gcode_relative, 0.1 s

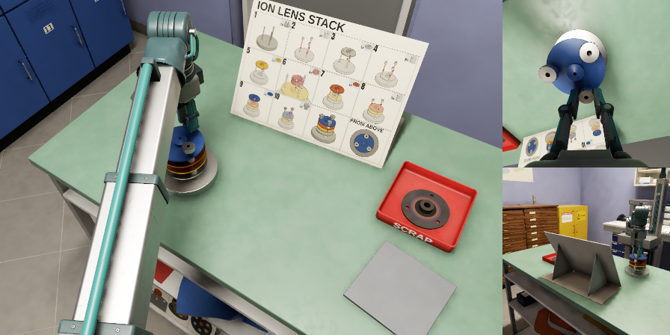R 760 393 146, 0 0 -100, 28 96 0, 25. Camera 273 -124 845, 50 36 -78, 55 -83 -3

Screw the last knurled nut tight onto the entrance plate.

G91 G1 X0.0 Y0.0 Z0.0 A0.0 B0.0 C-12.1 S0.0
